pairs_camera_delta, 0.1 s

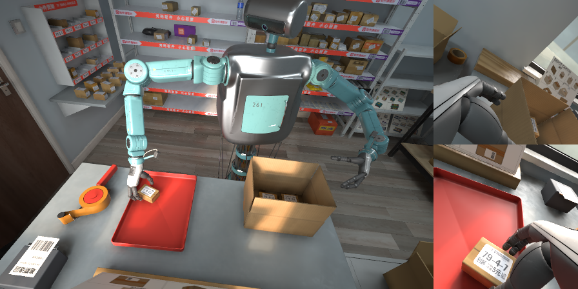R -319 203 886, 23 70 68, -44 70 -57, 69, tips 15 5 125, 21 89 125, 4 89 125. L 491 105 794, -98 14 13, -5 -84 54, 96, tips 15 12 123, 21 -106 124, 4 -106 126. Base. Camera 797, 6 -75 -66

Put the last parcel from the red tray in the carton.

R: position x=-1 y=+7 z=+7 rotation rx=+0.1 ry=-0.4 rz=-0.3 thumb thumb_x=+0 thumb_y=+0 thumb_z=+0 index index_x=+0 index_y=+0 index_z=+0 | L: position x=+0 y=+0 z=+0 thumb thumb_x=+0 thumb_y=+0 thumb_z=+0 index index_x=+0 index_y=+0 index_z=+0 middle middle_x=+0 middle_y=+0 middle_z=+0 | base forward=+0 left=+0 turn_left=+0.0
